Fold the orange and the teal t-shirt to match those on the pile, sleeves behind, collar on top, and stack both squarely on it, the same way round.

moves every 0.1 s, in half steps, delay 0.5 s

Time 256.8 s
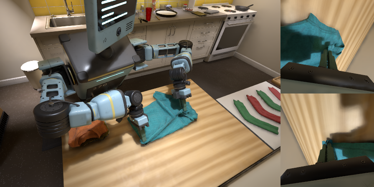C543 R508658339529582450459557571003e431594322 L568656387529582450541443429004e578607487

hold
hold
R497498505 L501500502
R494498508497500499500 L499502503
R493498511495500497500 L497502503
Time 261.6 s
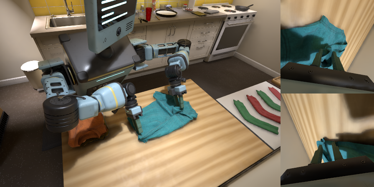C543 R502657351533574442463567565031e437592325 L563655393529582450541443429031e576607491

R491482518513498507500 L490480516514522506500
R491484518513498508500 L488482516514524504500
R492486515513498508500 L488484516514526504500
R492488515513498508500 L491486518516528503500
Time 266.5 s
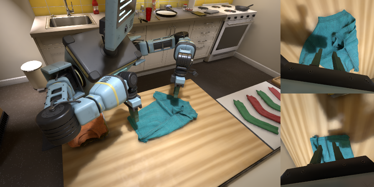C543 R496647362518594472449534579033e441590314 L555643405496597477484476404033e570595493

R497500505505498503500 L490498514506528498500
R498500507505498503500 L488500514506530498500
R498500507504498505500 L488500514504532499500e498492501
R496500508504498505500 L488500514503532497500e498492501
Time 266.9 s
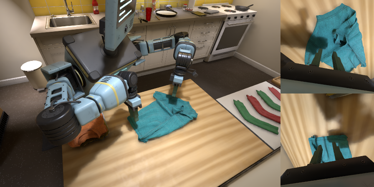C543 R495647363517595474447531579033e441591314 L553643407494598480469479407033e570595493

R496500508506498505500 L488498516503532497500
R496500508505498503500 L486500517505532496500
R496502508505498503500 L486500517505534496500
R496502508506498505500 L486500515503534497500
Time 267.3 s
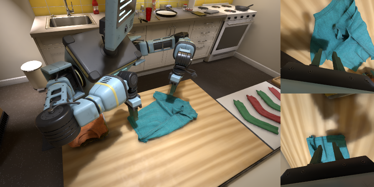C543 R495647364516596478445527579033e440591314 L551643410492599486450483415033e571595493

R498500507506500505500 L486500515503534497500
R498500507506500505500 L486500517503534495500
R496500508505498503500 L486500517501536496500
R496500508505498503500 L486502517501536497500
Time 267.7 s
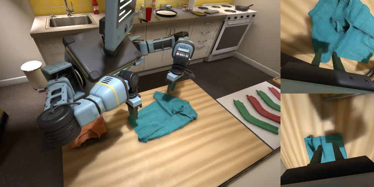C543 R494647366513597482443522579033e441592314 L548643413491599491431487429033e570594493

R496502508506498505500 L486502515501534497500
R498504507506498505500 L486504515501534497500e499496503
R498504507506498505500 L488506516501534496500
R496504508505500503500 L488506516501534496500
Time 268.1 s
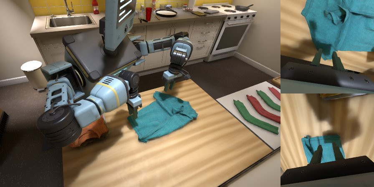C543 R494647367510598486442517580033e441593314 L545643417492600495414491449033e570595493

R496506508505500503500 L488508514501532497500
R495506506506498505500 L486508515501532497500
R497504505 L488510514501530497500
R497504505503500503500 L488510514499528496500
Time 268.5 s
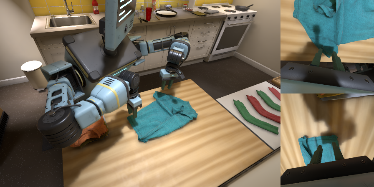C543 R493648369507599490441513579033e441594313 L542643420494600498404493473033e570595493

R498506507503500503500 L489508512499528498500
R497506505505498503500 L489508512499526498500
R497506505505498503500 L491510511499524498500
R497504505503500503500 L491510511499524498500e497496505
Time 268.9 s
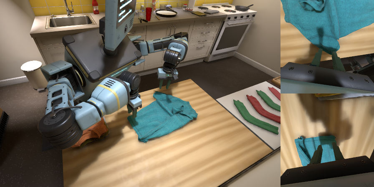C543 R492649370505600494440508579033e441595313 L539645423496600500400496497033e570596494

R497504505503500503500 L490508509499522498500e499498504
R499504503 L492506509499520498500e499500504
R499504503503500501500 L494506508500518500500
R499502503503500501500 L494506506500514500500
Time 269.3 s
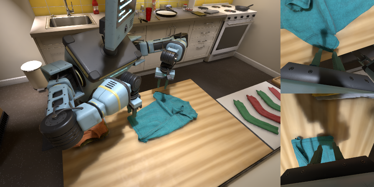C543 R492650372503600497439504579033e441596313 L537647426498600500402498518033e571597495

L497504503500508500500
hold
L500500500
hold
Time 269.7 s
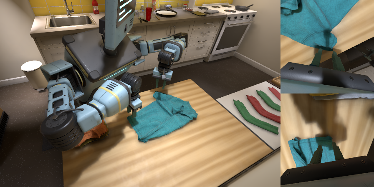C543 R491651372501600499439501579033e442597313 L535648428500600500406500534033e570597496

R501502502500500500492 L500502500
R501510502 L500510500
R499520504500498500500 L500520500
R500530506 L500530500
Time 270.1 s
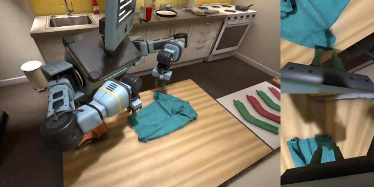C543 R491651373500600500439500579033e441598313 L534649429500600500409500541033e570598497

R500534506 L500536500
R500536506500498500500 L499538498
R500536506e507514502 L497538499
R500532506 L498534501
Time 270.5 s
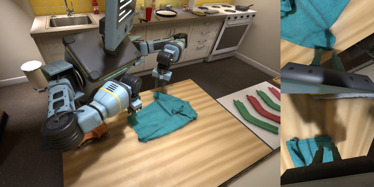C543 R491653373500600500439500579025e442598313 L534651429500600500409500541033e570598497

R500524506 L500526500
R499514504 L500514500
R499510503501498502497
R500510500501498502509
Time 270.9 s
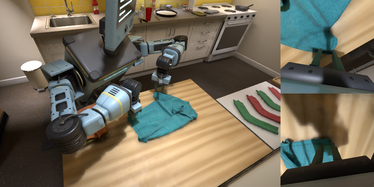C543 R491660375500600500437500578025e443602313 L534658429500600500409500540033e571602496

hold
hold
hold
L502504499500500500493
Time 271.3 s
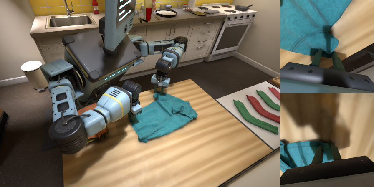C543 R491663375501600499437501578024e444604313 L534662429500600500409500540033e571605496

R501510497503500501496 L504504499500500500490
L506504498
R501510497501500502497 L505504496500500500495
L505504496
R501510497501500502496 L506504498500500500496
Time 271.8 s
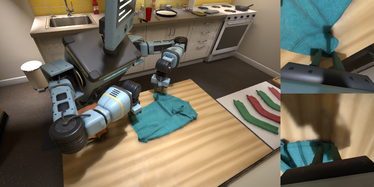C543 R491663375501600499437501577025e445604313 L534662429500600500409500540033e571605496

L506504498
R501510497503500501496 L506504498500500500496
L506504498
R501510497501500502494 L506504498500500500494
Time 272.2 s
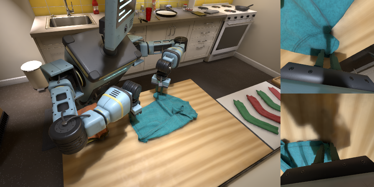C543 R491663375501600499437501578019e444604313 L535662428500600500409500541019e571605496

R501510497501500502494 L506504498500500500494
R501510497 L506504498
L505504496
R501510496 L505504496
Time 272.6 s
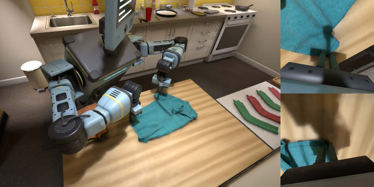C543 R492663374501600500437500578012e444604313 L535662428500600500409500541012e571605496

R503510495499500503490 L506504498
hold
R501510497
hold
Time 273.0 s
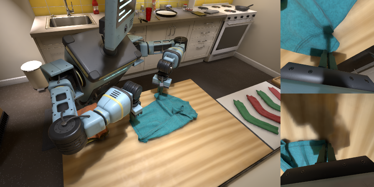C543 R492663374500600500437500578006e444604313 L536662428500600499409500541005e571605496

hold
R499506498500502500500 L503498501503504501500
R497500499 L503490501502508499500
R496494501500502500500 L505486503500514500500
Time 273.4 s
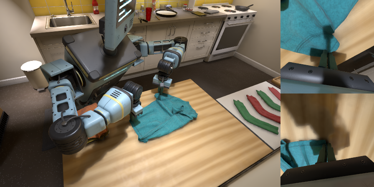C543 R492663374500600500437500577005e444604313 L537662427500600499409501541005e571605496

R495490504 L504482505500518500500
R493490504500502500500 L506484506500520500500
R492492507500504500500 L506488505500522500500
R492494507500504500500 L508490506500524500500
R492496509500504500500 L508492506500524500500e498492513
R492498509500504500500 L506496506500520500500
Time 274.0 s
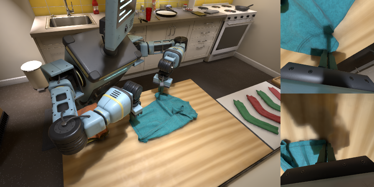C543 R492662374500600500438500578004e444604313 L537661428500600500411500546004e571604497

R492500507 L506500505500518500500
R495500504
hold
hold
